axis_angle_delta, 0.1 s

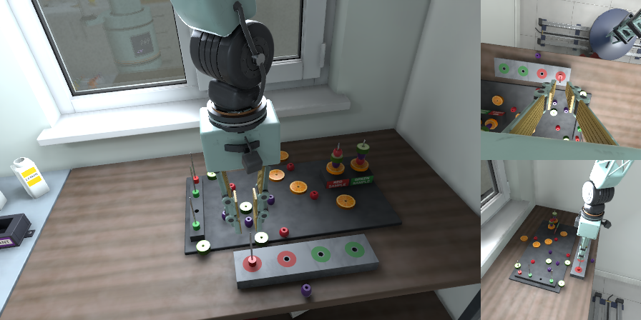R 594 -209 179, 1 0 -100, -53 85 -1, 28. Base. Camera 218 -412 659, 69 38 -61, 43 -90 -7

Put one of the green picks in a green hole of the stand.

position: 0.8 3.4 3.0; rotation: 0.28 0.96 -0.08 0.5
base: 0.0 0.0 0.0
